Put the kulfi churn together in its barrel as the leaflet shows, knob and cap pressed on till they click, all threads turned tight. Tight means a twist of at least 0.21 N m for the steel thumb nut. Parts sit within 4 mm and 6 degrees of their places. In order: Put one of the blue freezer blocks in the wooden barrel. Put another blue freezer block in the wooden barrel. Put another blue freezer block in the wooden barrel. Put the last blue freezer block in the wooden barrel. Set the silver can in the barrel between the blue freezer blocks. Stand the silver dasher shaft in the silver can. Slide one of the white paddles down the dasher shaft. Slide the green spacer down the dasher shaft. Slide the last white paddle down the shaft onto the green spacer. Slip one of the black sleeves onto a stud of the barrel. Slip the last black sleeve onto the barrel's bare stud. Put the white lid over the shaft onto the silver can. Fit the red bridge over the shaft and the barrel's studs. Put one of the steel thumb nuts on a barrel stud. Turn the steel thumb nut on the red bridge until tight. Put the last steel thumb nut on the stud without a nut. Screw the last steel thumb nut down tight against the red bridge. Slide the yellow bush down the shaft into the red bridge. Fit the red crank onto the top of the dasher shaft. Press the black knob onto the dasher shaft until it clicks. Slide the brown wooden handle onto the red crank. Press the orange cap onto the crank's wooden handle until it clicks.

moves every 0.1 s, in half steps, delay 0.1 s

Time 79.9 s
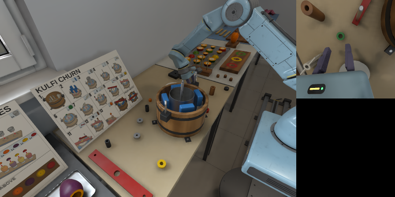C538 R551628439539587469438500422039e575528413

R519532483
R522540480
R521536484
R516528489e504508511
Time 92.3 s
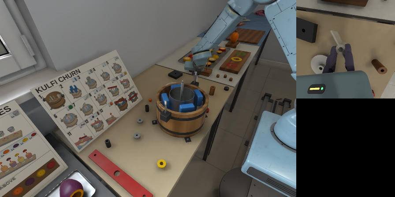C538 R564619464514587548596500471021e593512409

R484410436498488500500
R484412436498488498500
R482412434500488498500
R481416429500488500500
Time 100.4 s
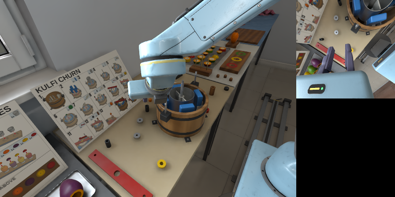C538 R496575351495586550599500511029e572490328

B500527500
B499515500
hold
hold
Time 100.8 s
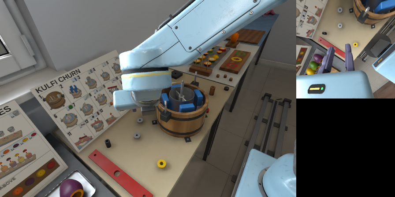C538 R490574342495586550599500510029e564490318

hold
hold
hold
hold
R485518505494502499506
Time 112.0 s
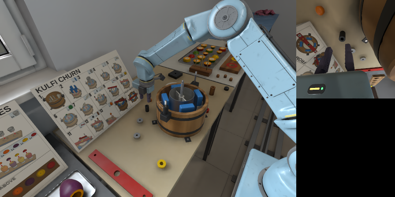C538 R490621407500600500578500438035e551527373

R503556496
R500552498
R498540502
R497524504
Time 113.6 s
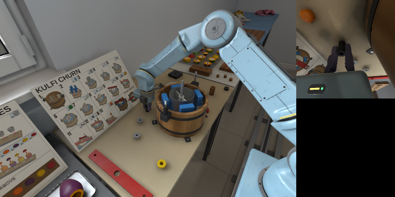C538 R490635407500600500578500438018e547534377

R509454508
R523432519
R533420529
R540410534
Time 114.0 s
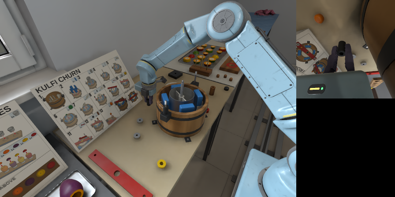C538 R493624410500600500578500438018e551529376

R540408534
R547410531
R554414524e552460485
R566420516
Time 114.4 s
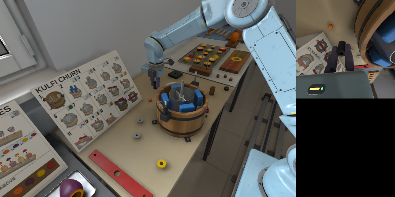C538 R503604417500600500578500438018e561520372

R575426510
R584438499
R591450491
R597460483
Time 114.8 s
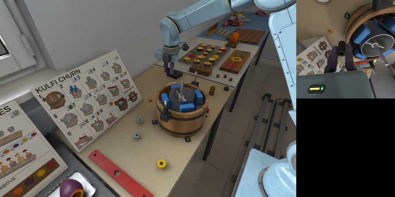C538 R520589418499600500578501438018e573510366

R597466482
R593468483
R584470487
R560476493
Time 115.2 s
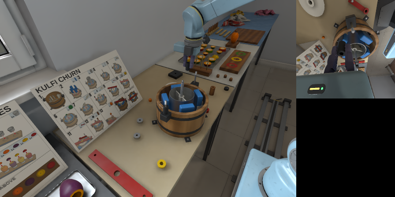C538 R540581414499600500578501438018e586500356

R539482497
R518492501
hold
hold
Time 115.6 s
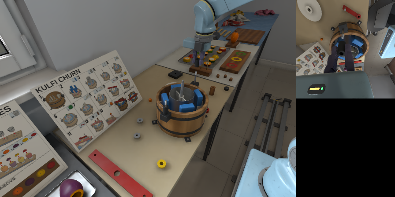C538 R548578414499600500578500438018e590497351

hold
hold
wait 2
R500514500
R502530500502500498500
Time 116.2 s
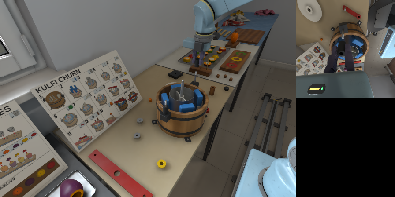C538 R548578414500600500578500438018e590497351

R502532500
R500526500
R500524500
R500528500
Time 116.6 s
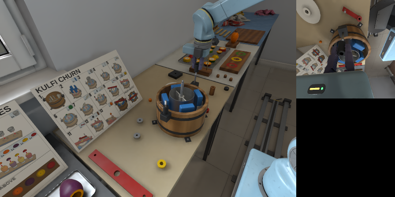C538 R548585414500600501578500437018e590498353

R500538500
R500548500
R500548500
R500542500
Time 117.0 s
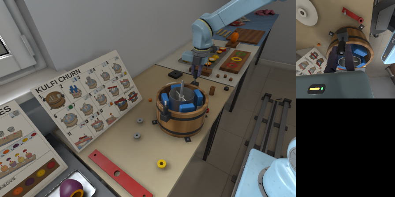C538 R548594414500600501578500438018e589501356

R500532500
R500522500
R500510500
hold
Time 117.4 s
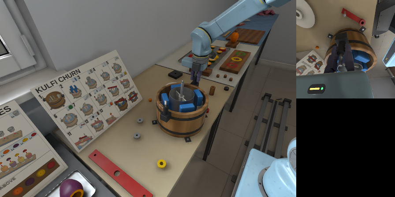C538 R548600414500600501578500438018e589503360

hold
R500502500500500500510
R500502500500500500508
hold
hold
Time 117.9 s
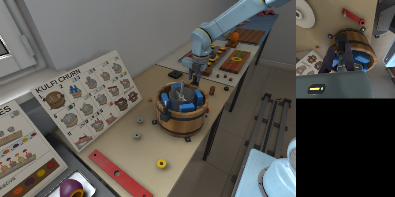C538 R548600414500600501578500438027e589503360

hold
hold
R502482498
R505464497
R503452496
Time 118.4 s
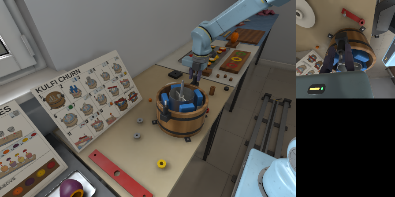C538 R548598414500600501578500438027e589502359

R500450500
R497448507
R493454517500500498518
R480482541
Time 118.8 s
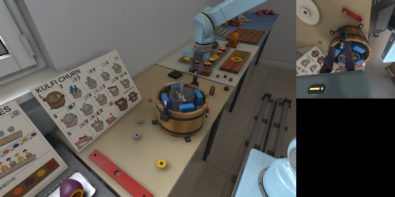C538 R548587414500600501578501438027e590499354

R468512563500500500500
R466544575e483556578
R466562575500500502500
R468574571
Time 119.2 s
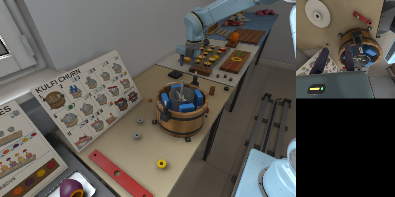C538 R542591428501600501578500438045e586506365

R469580567
R473582566500500500500
R474586564
R477582559
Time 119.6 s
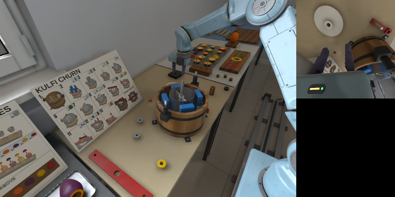C538 R535608443500600500578500438045e580522380

R479574549
R487556538
R492538523
R496516509
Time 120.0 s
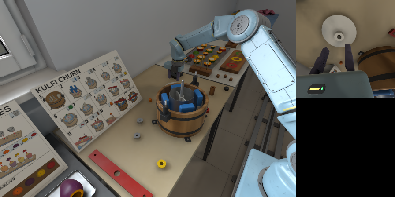C538 R532622452501600500578500438045e574538390

R497506504500500502500
hold
hold
hold
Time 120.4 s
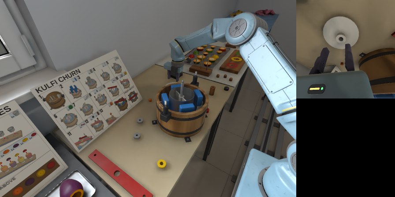C538 R531624453500600500578500438045e574540391

R502520498
R503540496
R502548498
R502544498
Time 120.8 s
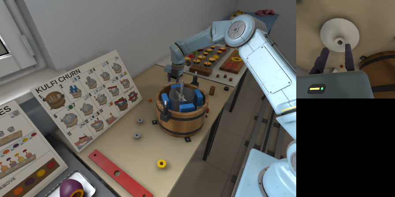C538 R532629453500600500578500438045e574542392

R500534500
R497522504
hold
hold
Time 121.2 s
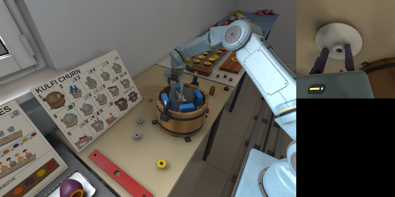C538 R531636453500600500578500438045e573546394

R500500500500500500460
R500502500500500500460
R500500500500500500460
R500500500500500500466
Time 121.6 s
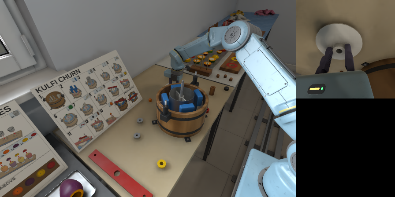C538 R531636453500600500578500438030e573546394

hold
hold
hold
hold
